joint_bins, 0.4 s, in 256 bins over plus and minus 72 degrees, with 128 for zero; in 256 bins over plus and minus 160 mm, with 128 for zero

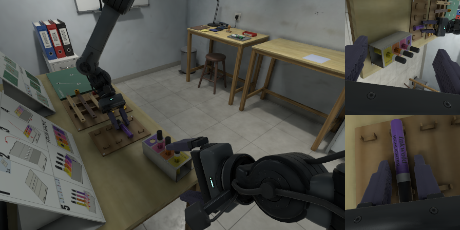R joints 9 50 -54 44 -62 37 142, 192 -403 826, -7 73 -68, 100 9 0, 34. L joints 38 55 -115 122 12 -14 -75, 198 37 1005, 19 -79 -59, -7 -61 79, 94. Torso joints 659. Base. Camera 348 253 1332, -42 -69 -58, -85 52 -1

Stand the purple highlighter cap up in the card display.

128 128 128 128 128 128 128 26 128 128 128 128 128 128 128 254 128 128 128 128
